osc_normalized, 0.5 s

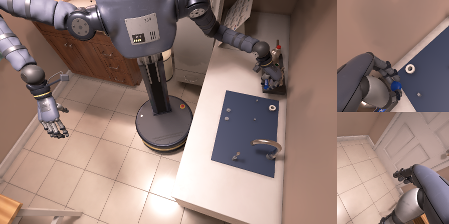R 351 -410 323, 0 0 -100, 100 0 0, 96, tips 15 -12 123, 21 106 124, 4 106 125, -13 107 122, -28 104 102. L 301 574 149, 5 -3 -100, -67 -75 0, 15, tips 15 -30 124, 24 -58 125, 7 -62 126, -10 -43 56, -22 -41 51. Base. Camera 800 0 1011, -49 3 -87, 21 97 -8

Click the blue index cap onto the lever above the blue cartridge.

[0.000, 0.000, 0.000, 0.000, 0.000, 0.000, -1.00, 0.000, 0.000, 0.000, 0.000, 0.000, 0.000, 0.000, 0.000, 0.000, 0.000, 0.000, 0.000, 0.000, 0.000, 0.000, -0.357, 0.607, 0.173, -0.001, 0.006, 0.046, 0.99, 0.005, -0.012, 0.000, 0.001, -0.003, 0.004, -0.003, 0.011, -0.004, 0.000, 0.000, 0.000, 0.000, 0.000, 0.000, 0.000, 0.000, 0.000]
